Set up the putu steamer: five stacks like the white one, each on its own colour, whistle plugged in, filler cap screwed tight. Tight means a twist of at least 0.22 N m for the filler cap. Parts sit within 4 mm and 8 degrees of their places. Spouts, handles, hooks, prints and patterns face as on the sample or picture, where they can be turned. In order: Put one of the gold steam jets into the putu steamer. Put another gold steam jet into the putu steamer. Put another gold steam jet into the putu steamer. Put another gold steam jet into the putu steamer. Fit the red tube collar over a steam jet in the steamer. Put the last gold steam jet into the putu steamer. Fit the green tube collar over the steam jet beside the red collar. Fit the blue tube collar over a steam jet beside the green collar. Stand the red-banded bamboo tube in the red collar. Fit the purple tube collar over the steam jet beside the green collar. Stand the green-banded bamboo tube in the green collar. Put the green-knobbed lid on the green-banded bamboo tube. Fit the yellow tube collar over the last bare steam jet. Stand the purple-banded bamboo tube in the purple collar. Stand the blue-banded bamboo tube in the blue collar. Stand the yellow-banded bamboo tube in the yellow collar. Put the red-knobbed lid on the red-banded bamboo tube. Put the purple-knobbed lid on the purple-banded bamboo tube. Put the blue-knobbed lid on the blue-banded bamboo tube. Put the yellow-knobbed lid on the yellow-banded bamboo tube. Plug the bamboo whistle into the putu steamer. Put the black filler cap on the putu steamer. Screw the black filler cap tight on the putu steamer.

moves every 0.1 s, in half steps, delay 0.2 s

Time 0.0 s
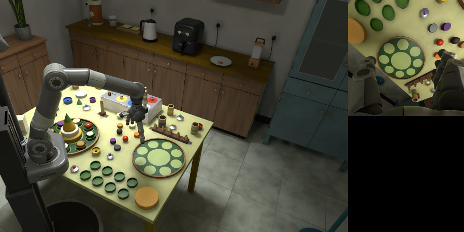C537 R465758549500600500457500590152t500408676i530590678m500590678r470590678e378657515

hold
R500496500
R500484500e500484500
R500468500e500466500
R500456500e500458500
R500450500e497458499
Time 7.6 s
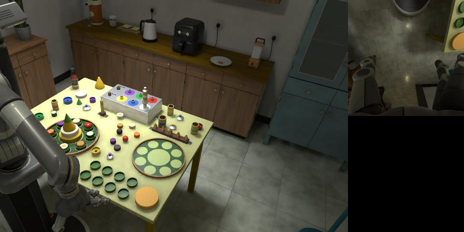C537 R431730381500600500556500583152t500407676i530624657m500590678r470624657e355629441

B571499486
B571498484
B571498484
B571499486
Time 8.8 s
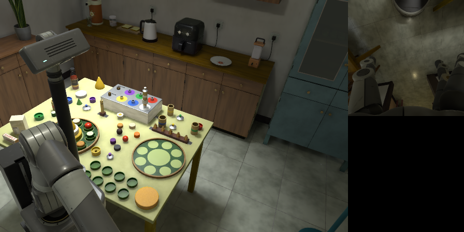C537 R488731308500600500568500574152t500407676i530624657m500590678r470624657e422629379

B545499491
B540499492
B536499493
B530499494
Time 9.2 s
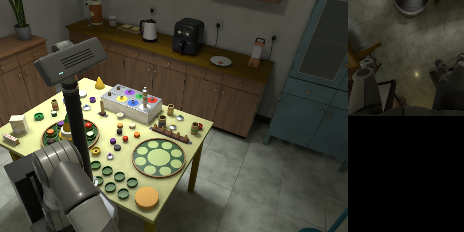C537 R500731290500600500570500571152t500407676i530624657m500590678r470624657e437629362

B524500496
B518500498
B512500497
B506500497
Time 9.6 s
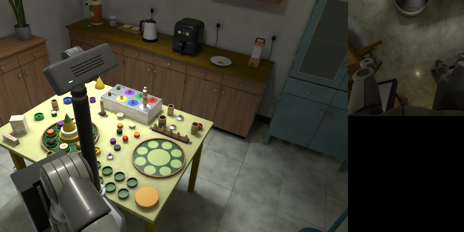C537 R507731279500600500571500570152t500407676i530624657m500590678r470624657e446629352

B503500500
B506500506
B511500514
B517500522
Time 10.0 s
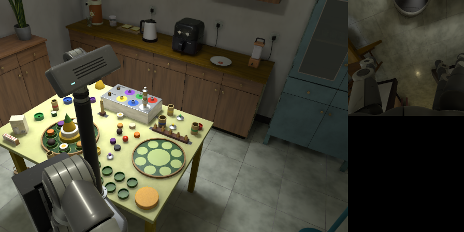C537 R509730278500600500571500570152t500407676i530624657m500590678r470624657e448629349

B523500529
R503500501 B528501537
B533501544
B538501548
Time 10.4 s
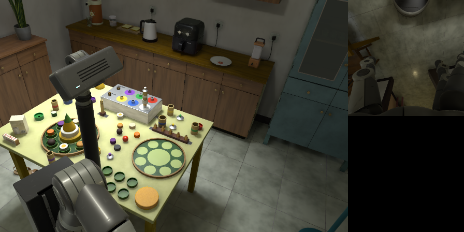C537 R522730278500600500566500575152t500407676i530624657m500590678r470624657e456629346

B542502554
B546503561
R502500504 B550503565
B554503568
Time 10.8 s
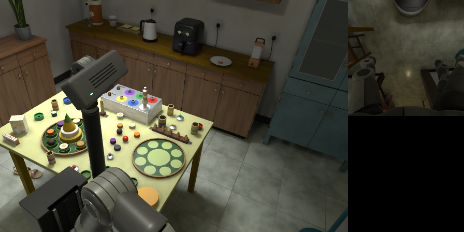C537 R551730284500600500554500584152t500407676i530624657m500590678r470624657e474629341

B557504572
B559504576
B561505577
B563505580
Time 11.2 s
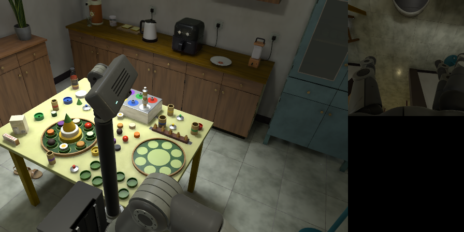C537 R589730300500600500535500594152t500407676i530624657m500590678r470624657e500629339

B565505581
B565505580
B565505581
B565506581
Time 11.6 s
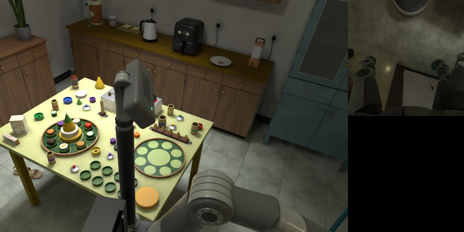C537 R628731328500600500510500599152t500407676i530624657m500590678r470624657e531629343

B565506580
B563505576
B560505573
B558505572
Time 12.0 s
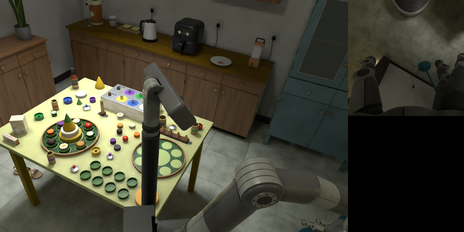C537 R659731365500600500485500599152t500407676i530624657m500590678r470624657e562629355

B556504568
B553504564
B549504561
B545503555
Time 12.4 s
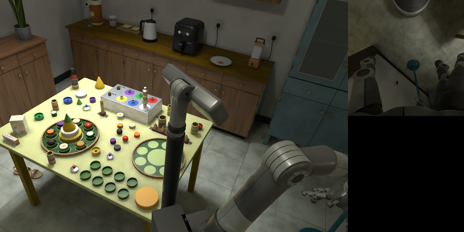C537 R678731403500600500463500593152t500407676i530624657m500590678r470624657e586629372

B540503548
B536503544
R499498498 B531502538
B526502529
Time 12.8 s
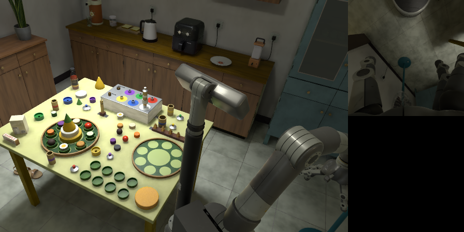C537 R686731435500600500447500585152t500407676i530624657m500590678r470624657e601629389

B521502523
B516501516
R501500497 B510501509
R500500496 B504501504
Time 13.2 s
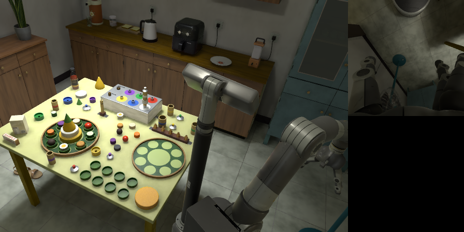C537 R688730453500600500439500579152t500407676i530624657m500590678r470624657e609629401

B505501504
B514501508
B526501510
B538501509
